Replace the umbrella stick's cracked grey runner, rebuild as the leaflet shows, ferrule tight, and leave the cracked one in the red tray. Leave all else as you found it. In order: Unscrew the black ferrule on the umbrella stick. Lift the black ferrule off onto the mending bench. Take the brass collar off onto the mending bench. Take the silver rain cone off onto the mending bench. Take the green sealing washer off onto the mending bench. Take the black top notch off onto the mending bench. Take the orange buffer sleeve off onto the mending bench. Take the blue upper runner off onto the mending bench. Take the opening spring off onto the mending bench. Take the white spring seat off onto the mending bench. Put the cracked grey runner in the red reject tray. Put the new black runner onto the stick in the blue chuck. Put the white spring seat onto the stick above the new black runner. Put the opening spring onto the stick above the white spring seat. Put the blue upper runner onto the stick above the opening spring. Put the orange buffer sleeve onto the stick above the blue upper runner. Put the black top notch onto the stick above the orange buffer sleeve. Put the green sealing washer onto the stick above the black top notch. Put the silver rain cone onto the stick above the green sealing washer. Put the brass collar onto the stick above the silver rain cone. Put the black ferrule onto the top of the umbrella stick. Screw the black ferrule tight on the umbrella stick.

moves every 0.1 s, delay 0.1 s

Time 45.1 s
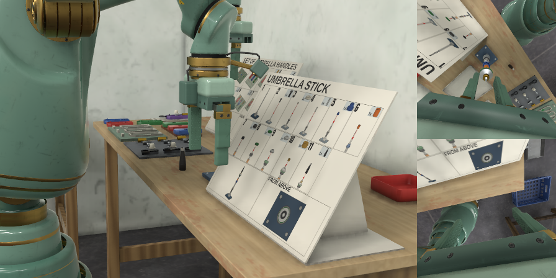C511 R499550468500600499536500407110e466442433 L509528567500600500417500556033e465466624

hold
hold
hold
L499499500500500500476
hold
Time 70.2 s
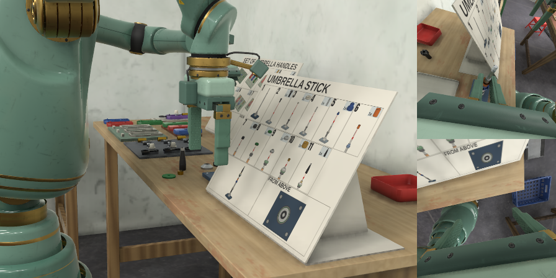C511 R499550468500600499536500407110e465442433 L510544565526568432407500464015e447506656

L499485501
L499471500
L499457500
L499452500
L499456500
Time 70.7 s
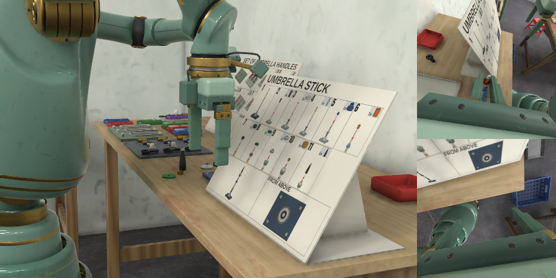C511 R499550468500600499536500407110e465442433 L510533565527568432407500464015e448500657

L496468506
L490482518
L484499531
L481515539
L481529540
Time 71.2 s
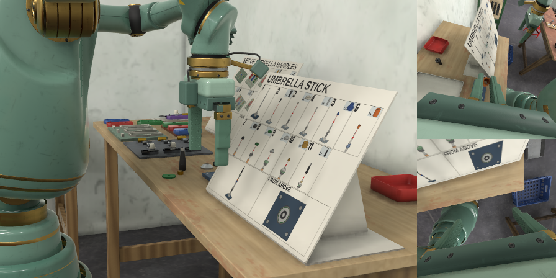C511 R499550468500600500536500407110e466443433 L506519572527568432407500463015e443493662

L483538536
L484544531
L486547528
L488549525
L490551522
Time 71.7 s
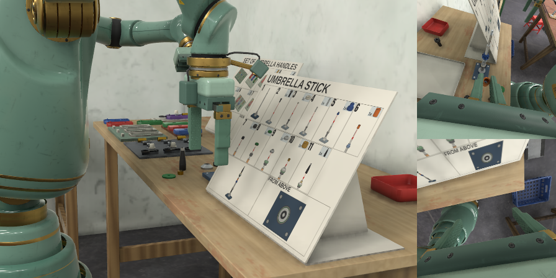C511 R499550468500600500536500407110e465443433 L498539590527568431407500464015e425503672

L491552518
L492553516
L493553513
L495553510
L497547506501500500500
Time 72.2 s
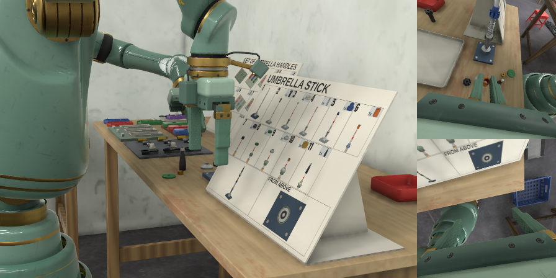C511 R499550468500600499536500407110e465442433 L493567599526568431407500464015e416514672

L498536503
L499524502
L499516501
L500510501
hold
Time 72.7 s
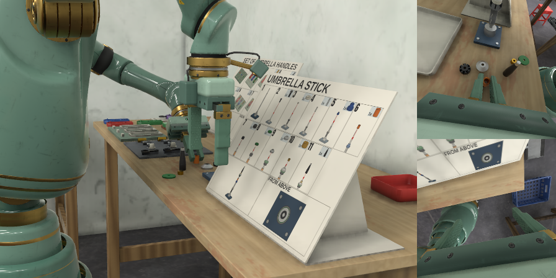C511 R499550468500600499536500407110e465442433 L492584601526568432407500464015e416522669

hold
hold
L500502500500500500526
hold
hold
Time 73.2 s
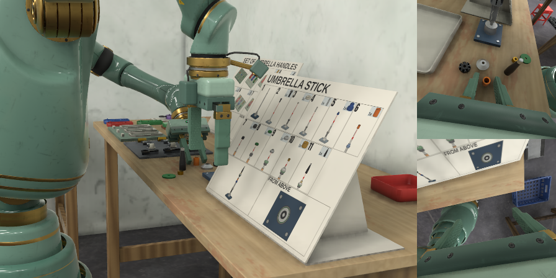C511 R499550468500600499536500407110e466443433 L492586601526568431407500464041e416523668

hold
L499497500
L500489499
L501479498
L503466494
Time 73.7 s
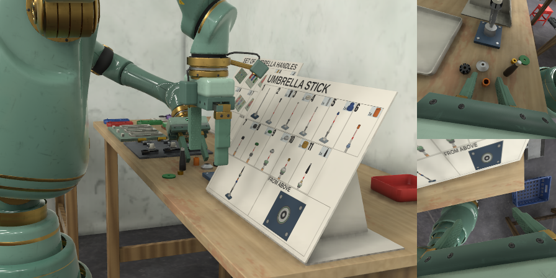C511 R499550468500600499536500407110e465442433 L492584601526568431407500464041e416522669

L506457488e508479506
L509454481
L512455475
L515459470
L517463466
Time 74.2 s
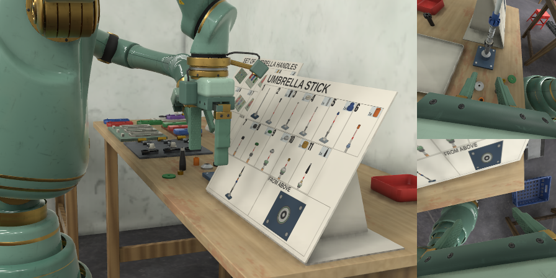C511 R499550468500600499536500407110e465442433 L497561592526568432407500464041e422513670

L519469461
L519474459
L518482459
L516488461
L512494470
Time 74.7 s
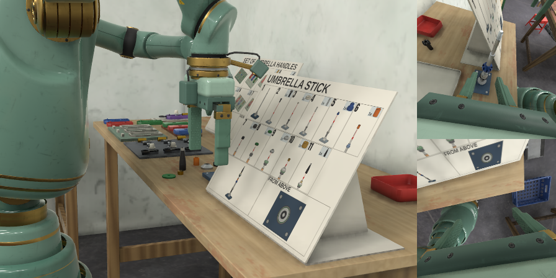C511 R499550468500600499536500407110e466442433 L506548574526568432407500464041e439509662

L508497480
L504499491
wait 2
L499500500
hold
L499500500500500500467
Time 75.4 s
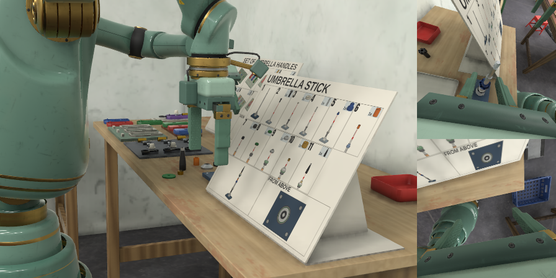C511 R499550468500600499536500407110e465442433 L510547564526568432407500464041e447509656

hold
hold
hold
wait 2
L500495500
L500487500
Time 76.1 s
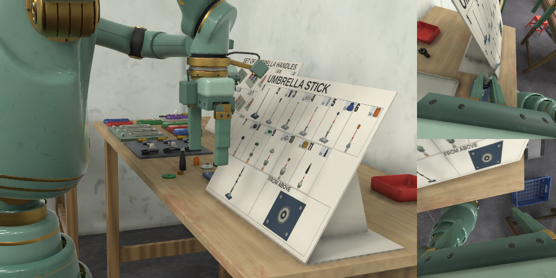C511 R499550468500600499536500407110e465442433 L510547565526568432407500464015e447509656

L500476500
L499465500
L499458500
L499456499
L499458499
